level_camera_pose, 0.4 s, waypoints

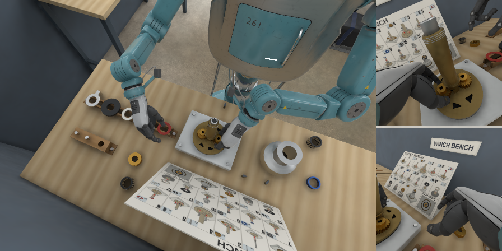R -118 600 210, 47 84 -27, -17 -22 -96, 30, tips 15 15 124, 16 78 125, 6 43 74. L 87 666 201, -30 94 14, 39 -1 92, 21, tips 15 -22 124, 15 -70 125, 6 -45 63. Base. Camera 725, -3 93 36, 100 4 0
R471650303547584473483478404030t500500500i500500500m500500500 L522667300470594514539499592021t500500500i500500500m500500500 B500500500

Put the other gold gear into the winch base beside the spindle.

R462651304539588475482481404019t500506499i500495499m500500499 L522667300470594514539499592022t500501500i500499500
